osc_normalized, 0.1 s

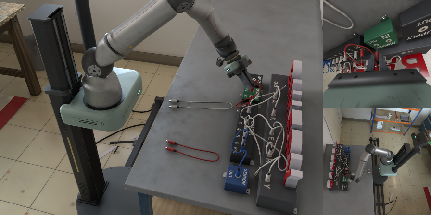R 588 225 910, 64 -33 -69, 46 89 0, 10. Base. Camera 589 -947 1764, -24 72 -65, 96 28 -4

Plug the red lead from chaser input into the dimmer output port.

[0.001, -0.003, -0.015, 0.000, 0.000, 0.000, 1.00, 0.000, 0.000, 0.000]
